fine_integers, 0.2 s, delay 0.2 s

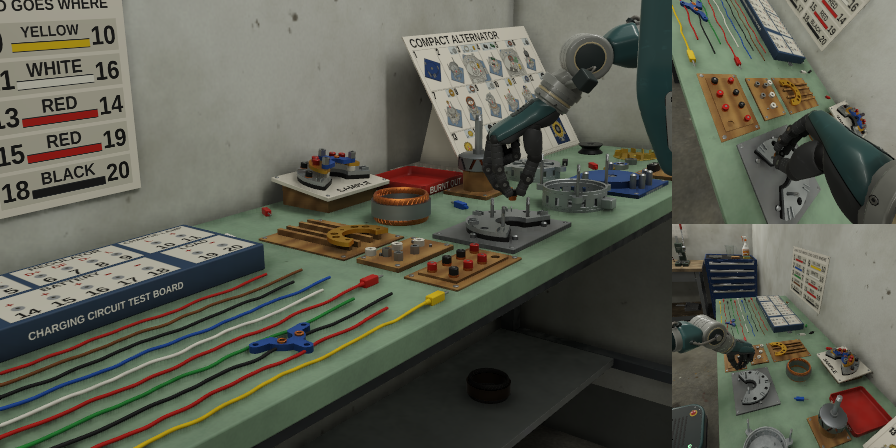R 447 -262 82, -1 1 -100, 80 60 0, 5, tips 15 35 124, 23 54 126, 6 57 125, -10 42 56, -22 42 51. Base. Camera -178 815 368, 66 -71 -27, -74 -67 -4
44732,-26238,8179,-14093,-27980,-69,537,1544,3541,12443,2349,5448,12556,637,5708,12547,-1004,4226,5647,-2187,4180,5128,0,0,0

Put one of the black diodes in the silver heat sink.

47520,-34966,7473,-14989,-27543,72,0,1573,4352,12217,2289,5098,12438,580,5197,12290,-1013,4265,5633,-2125,4137,5164,6,7,0
